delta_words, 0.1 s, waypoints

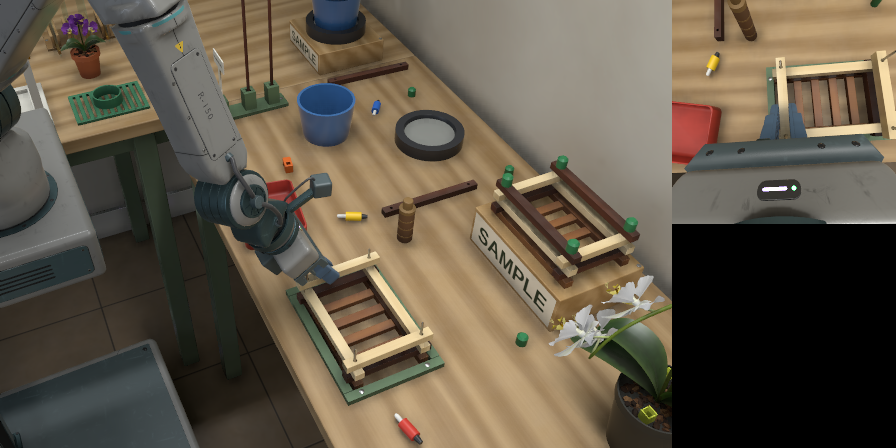R -6 770 711, 51 83 23, 44 -2 -90, 13. Base. Camera 828, 1 69 72, 100 -1 0

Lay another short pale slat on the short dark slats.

R down 8 tipaway 0 close 13 B499500500
